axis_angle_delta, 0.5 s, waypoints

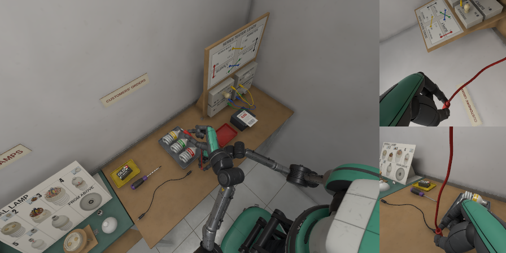R 547 3 133, 3 58 -81, 98 13 13, 3, tips 15 33 125, 16 57 126, 6 44 74, -10 40 66, -22 39 59. L 585 36 470, 93 28 -22, -31 94 -11, 1, tips 12 -34 125, 17 -57 126, 6 -45 65, -10 -42 58, -22 -41 53. Base. Camera 331 277 1053, 40 -38 -84, -74 -68 -4

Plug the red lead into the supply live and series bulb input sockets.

right position: 0.0 0.0 -0.1; gripper: 0.0; thumb: 0.2 1.6 -0.5; index: 0.3 -1.4 -0.6; middle: 0.0 0.0 -0.5; ring: 0.0 0.0 -0.5; little: 0.1 0.1 -0.4
left position: 0.0 0.0 0.1; gripper: 0.0; thumb: 0.3 -0.9 -0.3; index: 0.0 0.8 -0.2; middle: 0.0 0.0 -0.1; little: 0.0 0.0 -0.1
base: 0.0 0.0 0.0
